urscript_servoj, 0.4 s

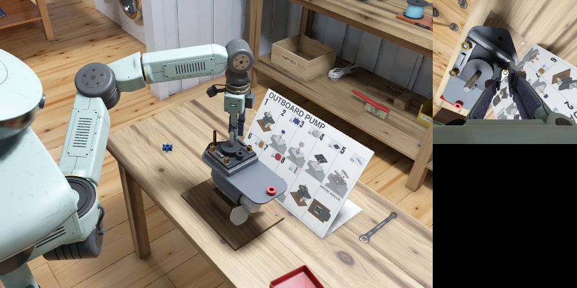R joints -56 117 87 84 63 95 -156, 757 95 261, 0 0 -100, 81 58 0, 12. Torso joints 617. Base. Camera 112 -639 1008, 48 61 -63, 79 -61 0
servoj([-0.9810, 2.0410, 1.5224, 1.4745, 1.1048, 1.6616, -2.7211])
rq_move(229)
set_torso([0.617])
set_base([0.000, 0.000, 0.0000])

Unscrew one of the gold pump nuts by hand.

servoj([-0.9805, 2.0346, 1.5165, 1.4721, 1.1119, 1.6674, -2.6646])
rq_move(197)
set_base([0.000, 0.000, 0.0001])
